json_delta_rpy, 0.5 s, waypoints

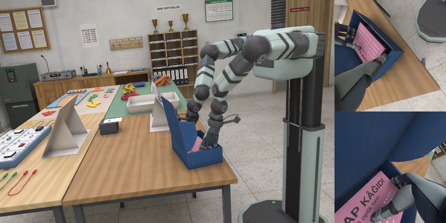R 510 -85 845, 6 21 -98, 0 -98 -21, 81, tips 13 -11 103, 18 86 105, 4 86 106, -11 89 103. L 475 143 859, 16 56 -82, -21 83 52, 25, tips 47 -88 62, 22 -120 82, 4 -130 85, -15 -121 82. Base. Camera 920 1096 1355, -25 -93 -27, -95 28 -10

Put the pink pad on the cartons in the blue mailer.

{"right": {"position": {"x": -1.4, "y": -0.6, "z": 0.6}, "rotation": {"roll": 0.8, "pitch": 0.2, "yaw": 0.0}, "grip": 0.95, "thumb": {"thumb_x": 0.0, "thumb_y": -0.3, "thumb_z": 0.8}, "index": {"index_x": -1.3, "index_y": -8.6, "index_z": 1.8}, "middle": {"middle_x": -0.6, "middle_y": -2.3, "middle_z": 0.1}, "ring": {"ring_x": 0.0, "ring_y": 1.1, "ring_z": -1.0}}, "left": {"position": {"x": -0.6, "y": 11.9, "z": 4.2}, "rotation": {"roll": -1.5, "pitch": -0.2, "yaw": -0.6}, "grip": 0.39, "thumb": {"thumb_x": -0.1, "thumb_y": 0.1, "thumb_z": 0.9}, "index": {"index_x": -0.1, "index_y": 0.0, "index_z": -0.1}, "middle": {"middle_x": -0.9, "middle_y": -13.6, "middle_z": -25.7}, "ring": {"ring_x": -0.1, "ring_y": -0.1, "ring_z": -0.1}}, "base": {"forward": 0.0, "left": 0.1, "turn_left": 0.0}}
